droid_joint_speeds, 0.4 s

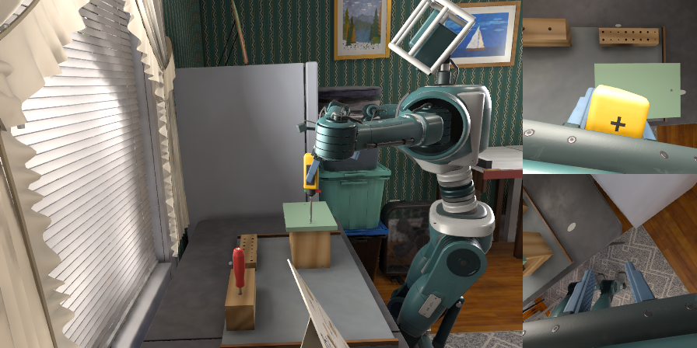R joints 112 97 -113 124 -86 70 -154, 362 -363 1019, 26 25 -93, 5 -97 -25, 44. L joints 89 58 -81 137 73 -96 89, 379 204 1065, 38 8 -92, 19 -98 0, 42. Torso joints 448. Base. Camera 17 1295 1351, 43 -87 -23, -90 -43 -4

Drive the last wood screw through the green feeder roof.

[0.00, 0.00, 0.00, 0.00, 0.00, 0.00, 0.00, 0.60, -0.01, 0.00, 0.00, 0.00, -0.01, 0.00, 0.00, 0.71, 0.000, 0.000, 0.000, 0.000]
